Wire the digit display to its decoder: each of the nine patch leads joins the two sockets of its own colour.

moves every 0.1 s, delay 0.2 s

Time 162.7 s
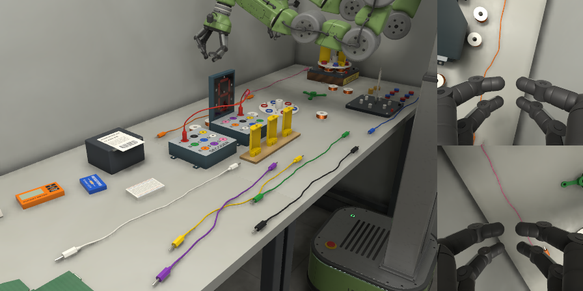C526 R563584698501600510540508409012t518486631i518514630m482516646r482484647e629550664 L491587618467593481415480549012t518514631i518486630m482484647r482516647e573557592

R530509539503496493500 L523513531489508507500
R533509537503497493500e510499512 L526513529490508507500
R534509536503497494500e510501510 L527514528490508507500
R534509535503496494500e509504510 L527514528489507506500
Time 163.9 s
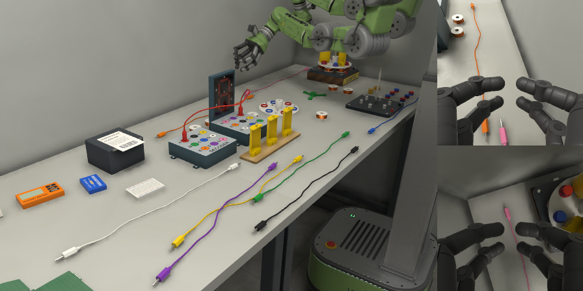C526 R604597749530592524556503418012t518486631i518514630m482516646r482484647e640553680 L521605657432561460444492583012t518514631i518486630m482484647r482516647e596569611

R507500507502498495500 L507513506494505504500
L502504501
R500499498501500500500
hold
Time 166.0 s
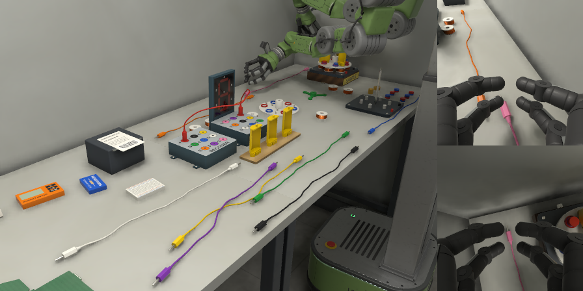C526 R611598756537588528561500420012t518486631i518514630m482516646r482484647e640555682 L530621665422548460454500589012t518514631i518486630m482484647r482516647e600572618

R500499498 L505515502
L504513500
L503510499
L501505499
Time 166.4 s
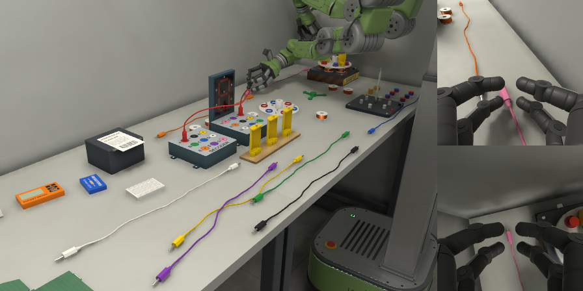C526 R611598756537588528561500420012t518486631i518514630m482516646r482484647e640555682 L532629667422548460454500589012t518514631i518486630m482484647r482516647e601574621

L500501499500500500500
hold
hold
Lm500510499r500492500
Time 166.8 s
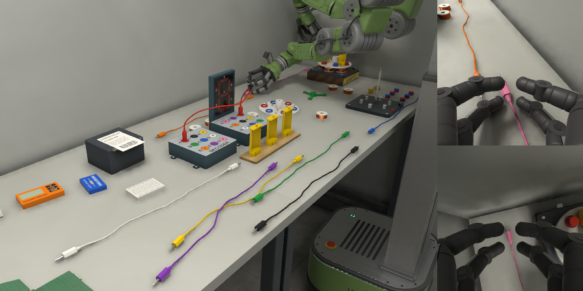C526 R611598756537588528561500420012t518486631i518514630m482516646r482484647e640555682 L533631667422548460454500589012t518514631i518486630m482484647r482516647e601575622

Lm500517494r500483494
hold
Lm500510494
Lm500508496
hold
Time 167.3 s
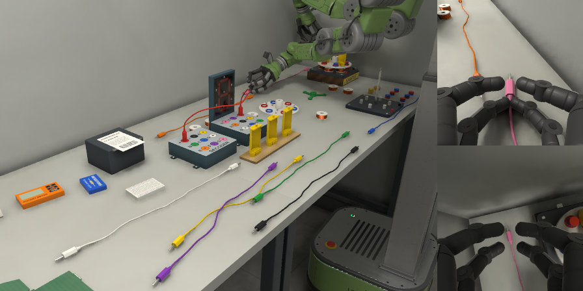C526 R611598756537588528561500420012t518486631i518514630m482516646r482484647e640555682 L533631667422548460454500589012t518514631i518486630m482493645r482508645e601575622

Lr500492496
hold
hold
hold
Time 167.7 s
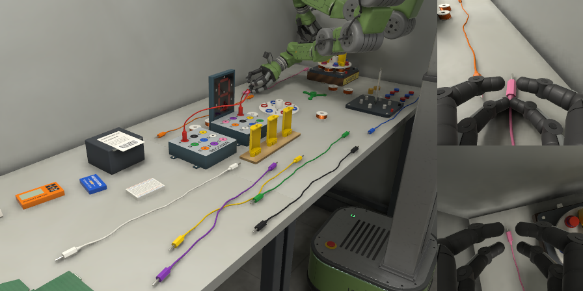C526 R611598756537588528561500420012t518486631i518514630m482516646r482484647e640555682 L533631667422548460454500589012t518514631i518486630m482493644r482507644e601575622

L500491498502500496500
R500499499501500499500 L500483498504500492500
R500501498503500497500 L501477501506500489500
R500504498505500494500 L503475504507500486500
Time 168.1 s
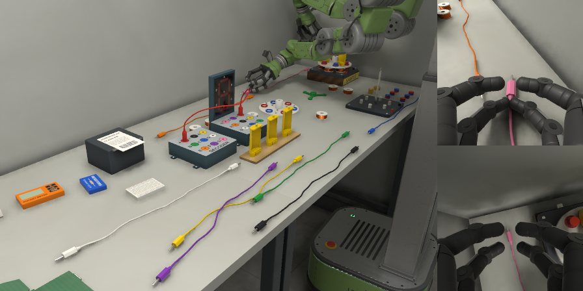C526 R611598756537588528561500420012t518486631i518514630m482516646r482484647e640555682 L533629667424552461454500589012t518514631i518486630m482493644r482507644e601574620

R501507499506500492500 L505476507508500485500
R500508499508500491500 L506479509508499485500
R500509499509500490500 L507481511508499485500
R500509499509499489500 L507481511509500485500
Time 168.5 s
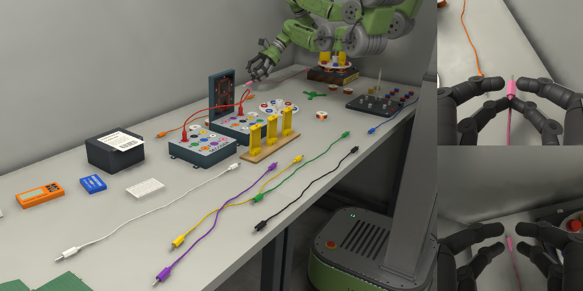C526 R611600756545582535560500420012t518486631i518514630m482516646r482484647e638557681 L535619670437570468455500589012t518514631i518486630m482493644r482507644e600570617

R501509498509500489500 L508481511509500484500
R501509498509500489500 L508481510508500484500
R500511499508500489500 L508483510508500485500
R500513499508500489500 L507485509508500485500
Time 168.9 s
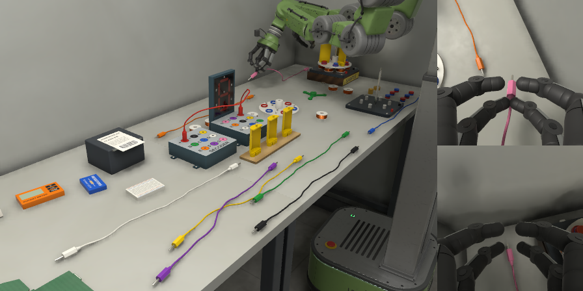C526 R612605757559566546561501420012t518486631i518514630m482516646r482484647e634562679 L539611676458588478455500589012t518514631i518486630m482493644r482507644e595562618

R500515498509500489500 L505487507508500484500
R500515498508499490500 L503491504508499485500
R500509498505499495500 L502495501505499491500
Re498512500 L501498499502500497500
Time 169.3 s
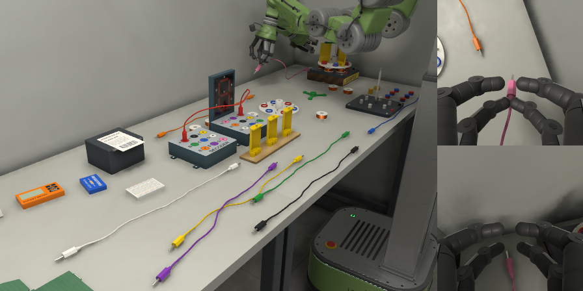C526 R612611757569550553561500421012t518486631i518514630m482516646r482484647e630566678 L542606680479597489454500589012t518514631i518486630m482493644r482507644e590557618

R501499498500500500500
hold
L500499499
hold
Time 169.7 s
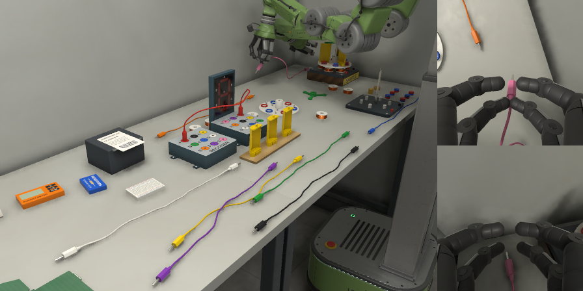C526 R612612757569548553561500421012t518486631i518514630m482516646r482484647e630568678 L542606680482598490454500589012t518514631i518486630m482493644r482507644e589557618

hold
R501499499
hold
R500502498
R497508496
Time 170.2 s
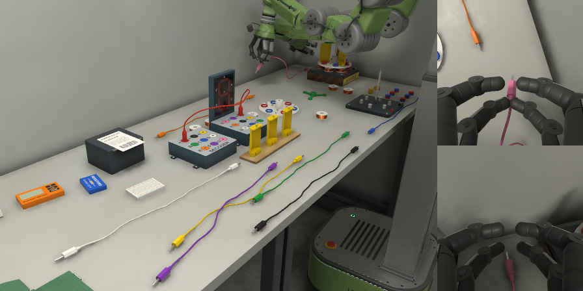C526 R612612757569548553561500421012t518486631i518514630m482516646r482484647e630568678 L542606680482598490454500589012t518514631i518486630m482493644r482507644e589557618

R494515494
R492521493
R492523492
R493521492
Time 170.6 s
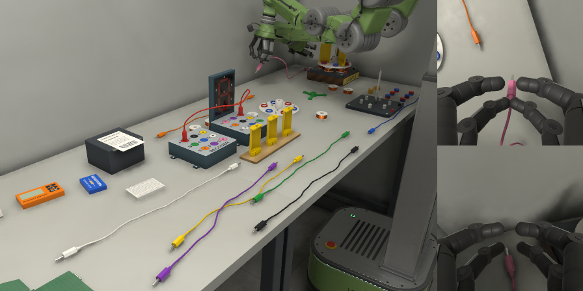C526 R610616756569548553561500421012t518486631i518514630m482516646r482484647e628569678 L542606680481598490454500589012t518514631i518486630m482493644r482507644e589557618

R495518494500501501500
R496516495
R497513496
R498512497
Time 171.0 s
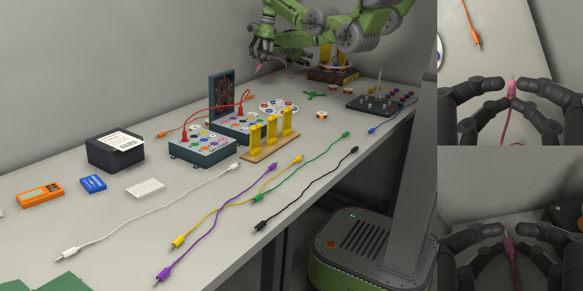C526 R607625753570548553560500420012t518486631i518514630m482516646r482484647e624571679 L542606680482598490454500589012t518514631i518486630m482493644r482507644e589557618

R499508498
hold
R501499498
hold
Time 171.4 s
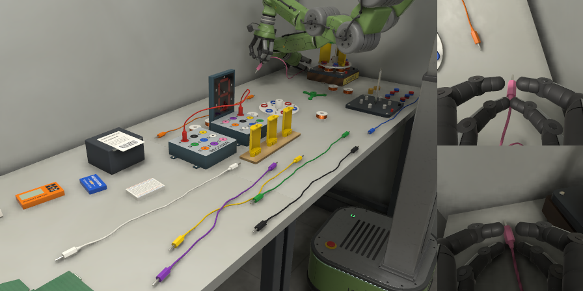C526 R606631752570548553560500420012t518486631i518514630m482516646r482484647e622572680 L542606680482598490454500589012t518514631i518486630m482493644r482507644e589557618

hold
hold
Rm500490499r500510499
Rm500483494r500517494
hold
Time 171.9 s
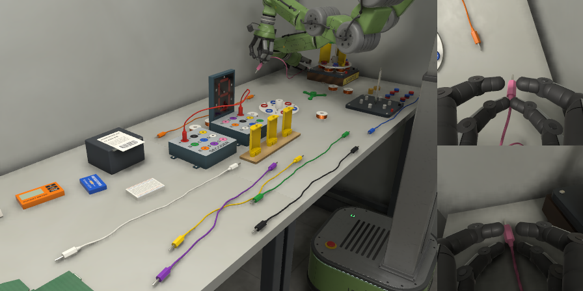C526 R606631752570549553560500420012t518486631i518514630m482516646r482484647e622572680 L542606680482598490454500589012t518514631i518486630m482493644r482507644e589557618

Rr500510494
hold
Rr500508496
hold
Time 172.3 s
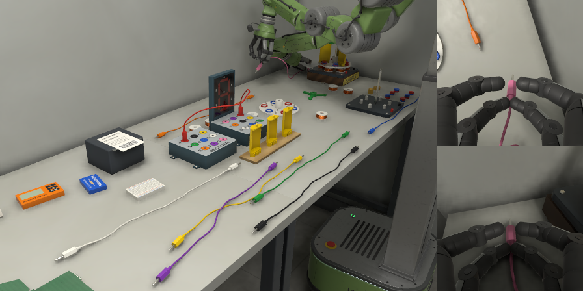C526 R606631752570549553560500420011t518486631i518514630m482507644r482493644e622572680 L542606680482598490454500589012t518514631i518486630m482493644r482507644e589557618

hold
hold
hold
R501491499498500502500
R502481500497500504500 L501498499
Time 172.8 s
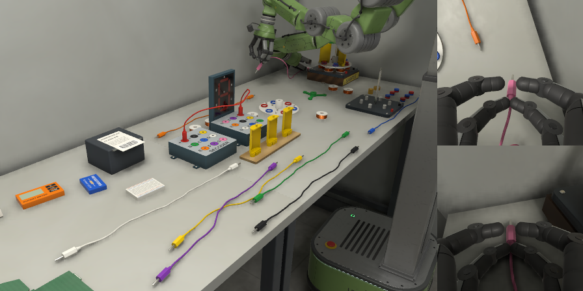C526 R606631752570549553560500420012t518486631i518514630m482507644r482493644e622572680 L542606680482598490454500589012t518514631i518486630m482493644r482507644e589557618

R503470500495500507500 L501492498
R503462500493500509500 L501485498
R504456500492500511500 L501480498
R503454501491500511500 L501477499
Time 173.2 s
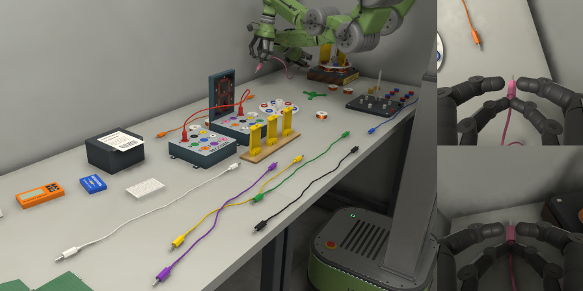C526 R606624752566555550560500420012t518486631i518514630m482507644r482493644e626571678 L542605680482598490454500589012t518514631i518486630m482493644r482507644e589556618

R503453501491501511500 L500475499
R502453501491501511500 L500474499
R503453502491500511500 L500474499
R503453501491500511500 L501474499e497487505
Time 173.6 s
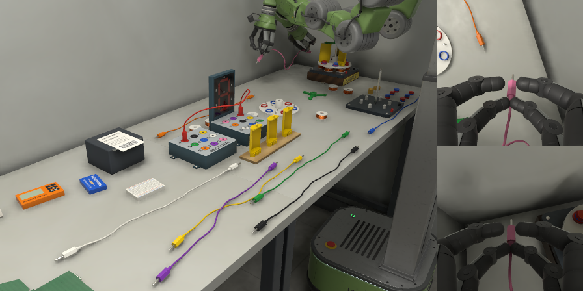C526 R607605753555572542561501420012t518486631i518514630m482507644r482493644e633562678 L542595680481598491454500589012t518514631i518486630m482493644r482507644e589550619

R503453500491501511500e502479506 L501473499e497488505
R503457500491501510500 L501475498
R502474500494500507500e502477508 L500485498e498492502
hold
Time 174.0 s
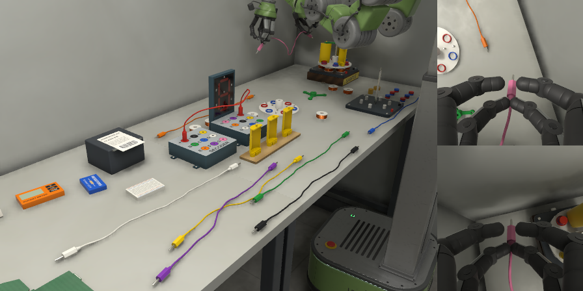C526 R607584753540587531560501420012t518486631i518514630m482507644r482493644e636549683 L542583680481598491455500589012t518514631i518486630m482493644r482507644e588542620

hold
hold
R500498499
hold
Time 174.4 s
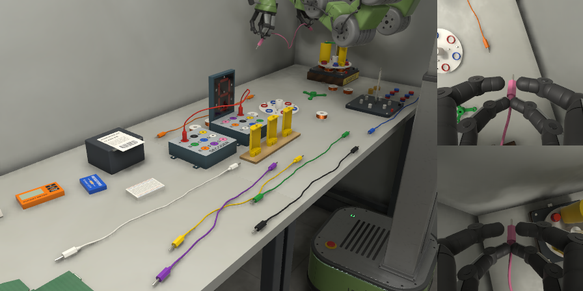C526 R608579754536589527561500420012t518486631i518514630m482507644r482493644e637545683 L542580680482598490454500589012t518514631i518486630m482493644r482507644e588542620

hold
L501499498
hold
hold
